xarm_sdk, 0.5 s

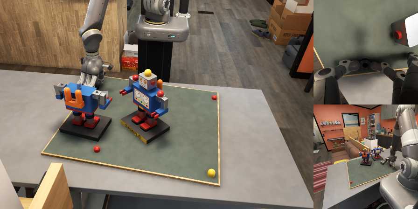R 423 -278 16, 2 -1 -100, 95 -32 2, 26, tips 0 -27 157, 30 115 165, 0 22 160, -30 108 170. Base. Camera 1499 43 752, -80 -1 -60, -4 100 5
arm.set_servo_cartesian([423.4, -277.9, 16.4, 179.0, 0.1, 71.4])
arm.set_gripper_position(142)
arm.move_thumb(0.0, -27.0, 157.5)
arm.move_index(30.3, 114.7, 164.6)
arm.move_middle(0.0, 21.8, 160.1)
arm.move_ring(-30.3, 107.6, 169.5)
base.move(0.0, 0.0, 0.0)

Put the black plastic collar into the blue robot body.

arm.set_servo_cartesian([433.5, -278.2, 78.2, 180.0, 0.2, 79.1])
arm.set_gripper_position(62)
arm.move_thumb(0.0, -24.9, 156.6)
arm.move_index(30.3, 106.4, 170.7)
arm.move_middle(0.0, 18.0, 158.8)
arm.move_ring(-30.3, 105.4, 170.5)
